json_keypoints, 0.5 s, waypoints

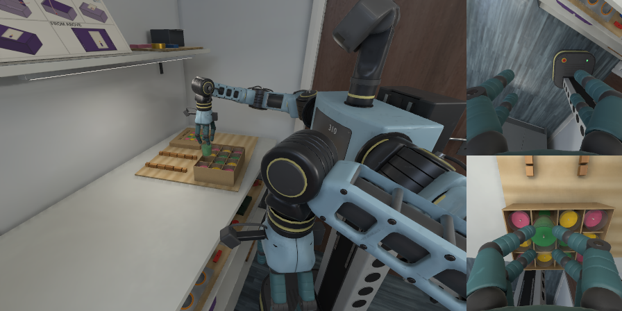R 468 -319 169, 0 0 -100, -33 -94 0, 20, tips 19 -18 130, 19 18 130, -19 19 130, -19 -20 130. L 331 330 209, 0 0 -100, 0 -100 0, 76, tips 19 46 131, 19 -46 131, -19 -46 131, -19 46 131. Base. Camera 423 533 555, -7 -87 -48, -100 8 1
{"right": {"points": [468.3, -318.5, 288.7, 474.7, -299.9, 168.7, 461.5, -337.8, 168.8], "thumb": [19.4, -18.4, 129.7], "index": [18.6, 17.9, 130.1], "middle": [-18.6, 18.5, 130.0], "ring": [-18.6, -19.6, 130.1]}, "left": {"points": [331.7, 330.7, 328.7, 331.3, 282.1, 208.8, 331.4, 378.6, 208.6], "thumb": [18.6, 46.4, 131.2], "index": [18.6, -46.3, 131.0], "middle": [-18.6, -46.1, 131.2], "ring": [-18.6, 46.2, 131.5]}, "base": [0.0, 0.0, 0.000]}

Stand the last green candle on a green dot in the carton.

{"right": {"points": [469.1, -320.2, 229.7, 473.0, -308.6, 109.7, 464.7, -332.5, 109.8], "thumb": [18.4, -6.0, 125.2], "index": [18.6, -3.5, 120.6], "middle": [-18.6, -3.0, 120.6], "ring": [-18.6, 2.8, 120.5]}, "left": {"points": [331.7, 330.6, 328.7, 331.4, 282.4, 208.8, 331.5, 378.5, 208.7], "thumb": [18.6, 46.2, 131.3], "index": [18.6, -46.0, 131.1], "middle": [-18.6, -46.8, 131.5], "ring": [-18.6, 46.6, 131.5]}}
